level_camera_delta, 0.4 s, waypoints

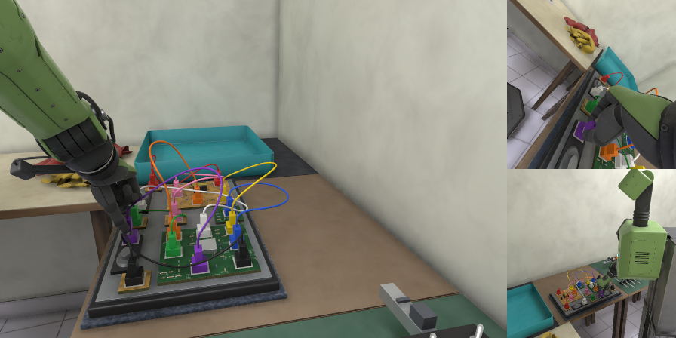R -236 284 549, 19 98 5, -17 -2 99, 7, tips 15 32 124, 16 62 125, 6 45 63, -10 43 56. Base. Camera 359, 0 32 95, 100 1 0

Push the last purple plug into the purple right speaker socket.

R501501501501500500493t501510497i501489497m500500500r500500500 B500500500
